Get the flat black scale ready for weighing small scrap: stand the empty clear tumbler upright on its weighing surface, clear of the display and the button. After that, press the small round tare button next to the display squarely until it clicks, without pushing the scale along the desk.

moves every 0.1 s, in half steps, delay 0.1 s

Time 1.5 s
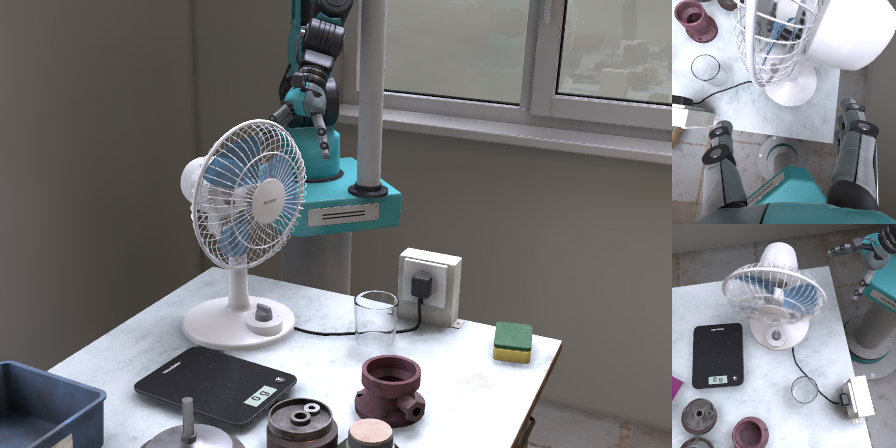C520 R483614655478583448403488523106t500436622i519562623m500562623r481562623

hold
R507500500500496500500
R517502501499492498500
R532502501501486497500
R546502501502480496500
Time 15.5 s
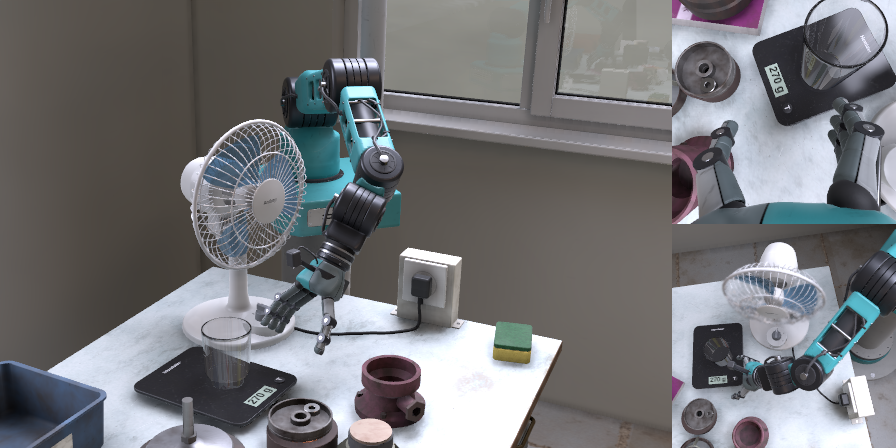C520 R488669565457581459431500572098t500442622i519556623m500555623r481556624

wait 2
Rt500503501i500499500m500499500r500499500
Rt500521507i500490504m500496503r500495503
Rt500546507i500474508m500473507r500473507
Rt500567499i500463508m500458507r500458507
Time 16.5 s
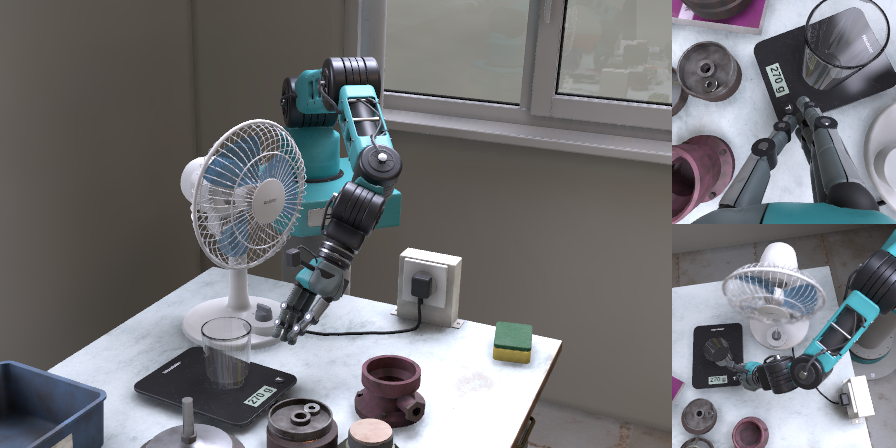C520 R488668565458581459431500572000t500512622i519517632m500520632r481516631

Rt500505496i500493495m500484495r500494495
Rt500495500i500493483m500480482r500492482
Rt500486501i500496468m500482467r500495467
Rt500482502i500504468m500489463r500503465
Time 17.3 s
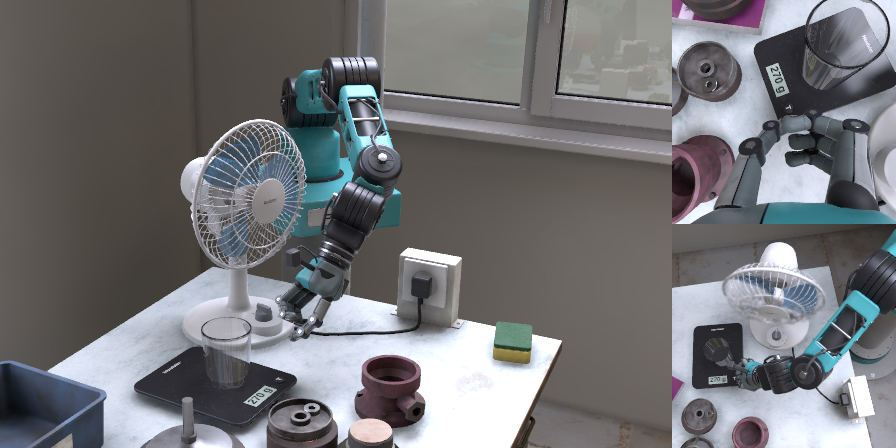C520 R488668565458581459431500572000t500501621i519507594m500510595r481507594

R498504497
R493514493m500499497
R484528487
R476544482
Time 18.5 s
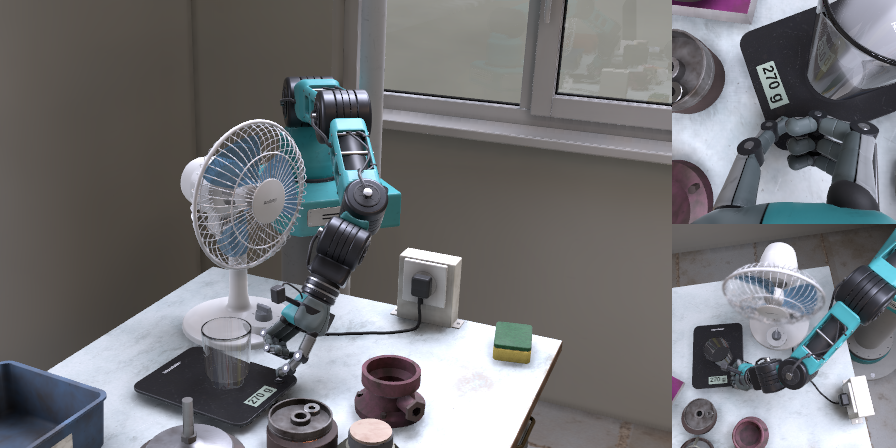C520 R482682560458581459431500572000t500500622i519509591m500509591r481509591

hold
R500504500
R500506500
R500508500
R500506500
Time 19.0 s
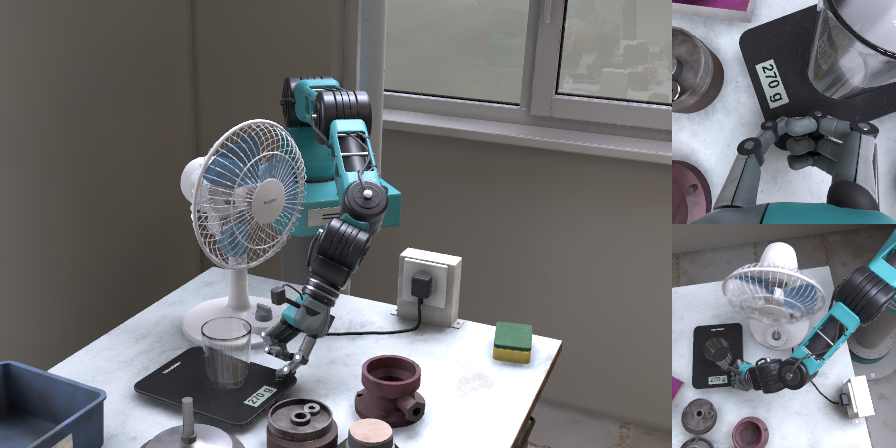C520 R482683561458581459431500572000t500500622i519509591m500509591r481509591

R500508500
R500508500
R500508500
R500500500
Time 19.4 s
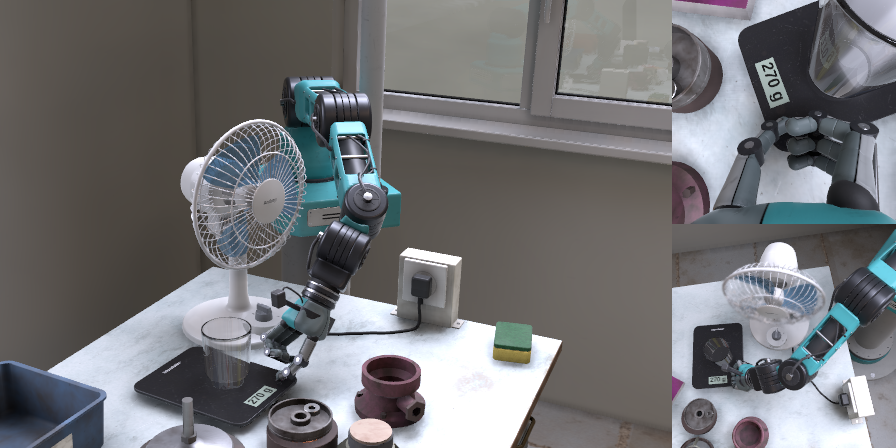C520 R483684560458581459431501572000t500501622i519509591m500509591r481509591

Rt500499500
hold
hold
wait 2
R501490502
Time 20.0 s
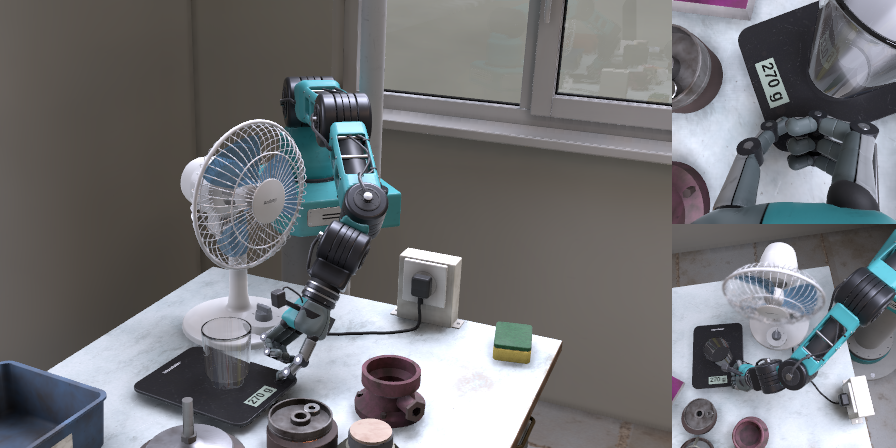C520 R483684560458581459431500572000t500500621i519509591m500509591r481509591

R502474503
R507452507
R513436513
R522424522
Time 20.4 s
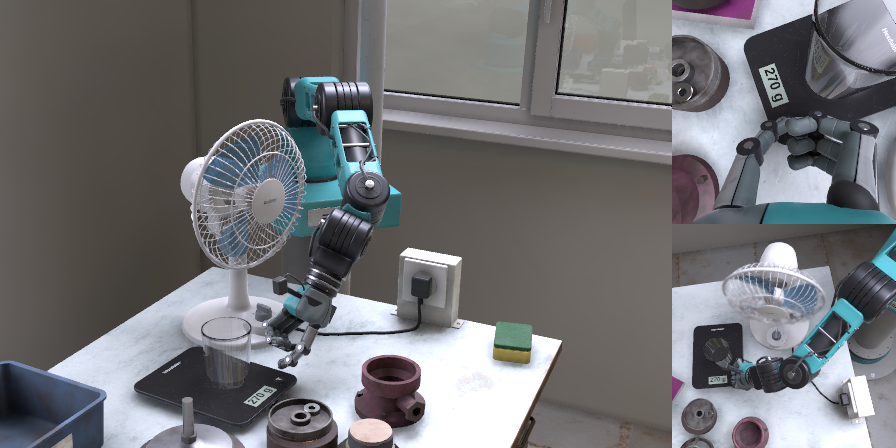C520 R484677562458581459431500572000t500500622i519509591m500509591r481509591

R525420527
R524430525
R520450520
R513470513
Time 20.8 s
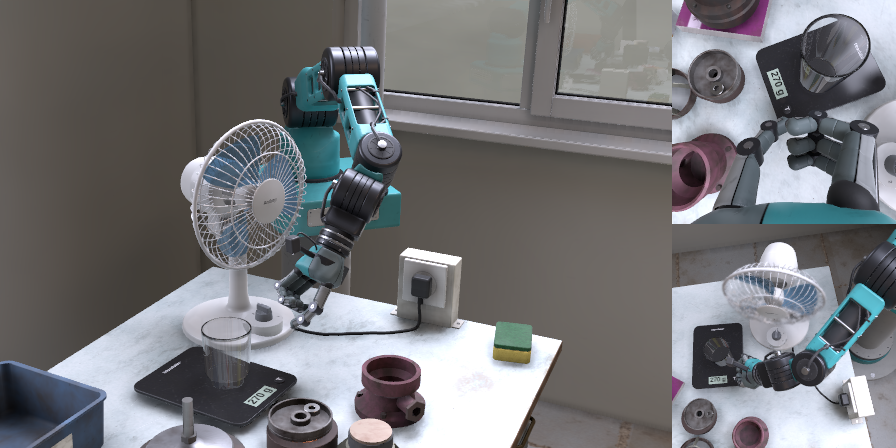C520 R489662566458581459431501572000t500500622i519509591m500509591r481509591

R507482507
hold
hold
hold
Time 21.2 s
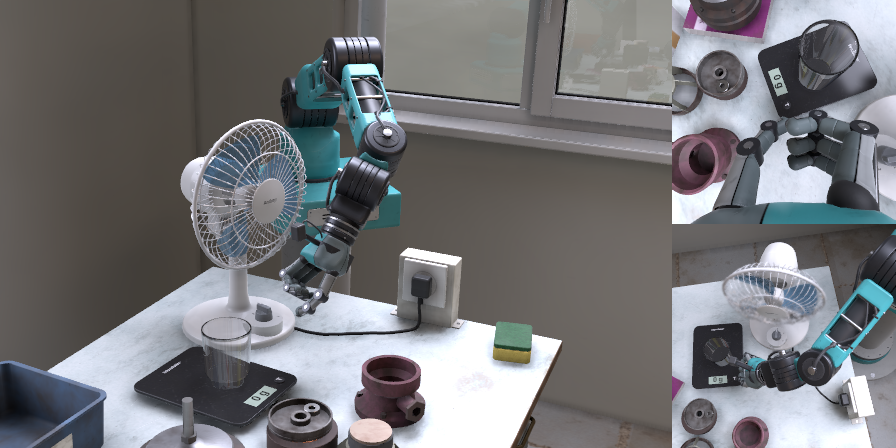C520 R490659568458581459431500572000t500500622i519509591m500509591r481509591

Rt500497502i500501503m500501504r500501504
Rt500482506i500508517m500508518r500508518
Rt500461507i500528531m500528531r500529532
Rt500448502i500542529m500542529r500543529
Rt500450495i500545515m500545515r500546515
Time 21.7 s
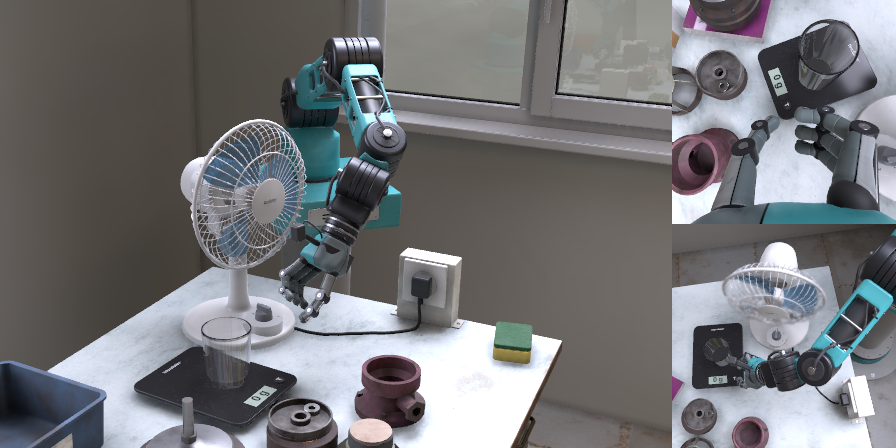C520 R490659568458581459431500572028t500480628i519523615m500523615r481523615

Rt500464493i500530503
hold
Ri500506499m500506499
hold
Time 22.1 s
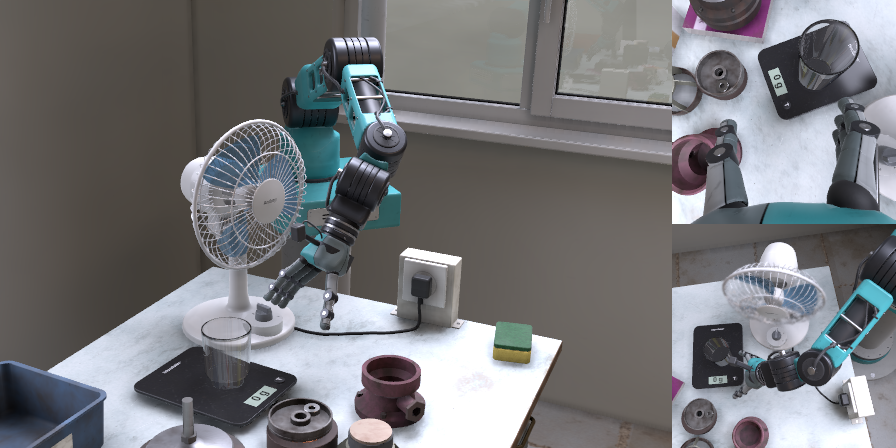C520 R490659568458581459431500572106t500439623i519561623m500561623r481561623

Rt500498499r500501500
hold
hold
hold
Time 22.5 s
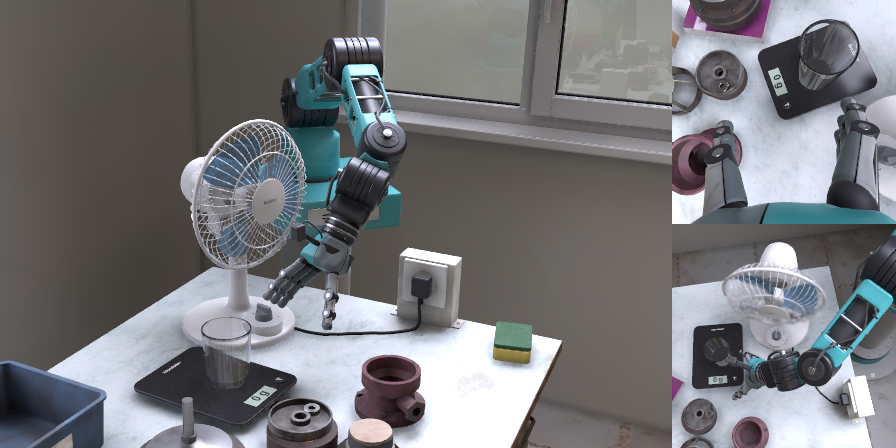C520 R490659568458581459431500572106t500437622i519563623m500563623r481563623

hold
hold
hold
hold
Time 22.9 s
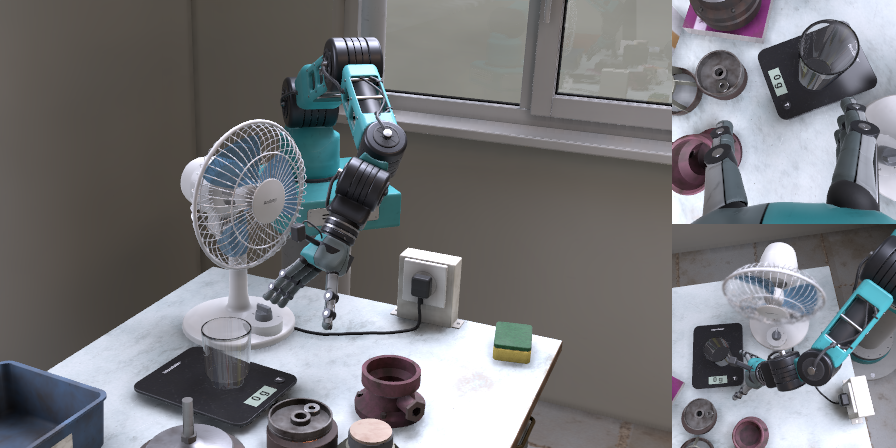C520 R490659568458581459431500572106t500437622i519563623m500563623r481563623

done
